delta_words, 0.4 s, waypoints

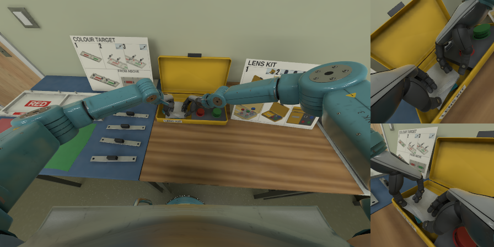R -1 501 423, -53 82 -22, -28 8 96, 22, tips 15 28 124, 21 65 125, 4 65 125. L -82 501 426, 6 99 -12, -27 -10 -96, 21, tips 15 -29 124, 21 -65 125, 4 -65 125. Base. Head 0 55. Camera 557, 0 82 57, 100 0 0

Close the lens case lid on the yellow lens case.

R left 2 up 60 near 35 tipaway 0 open 1t500500500i500500500m500499500 L left 2 up 60 near 34 tipaway 0 close 1t500500500i500500500m500500500 B500500500 E500500
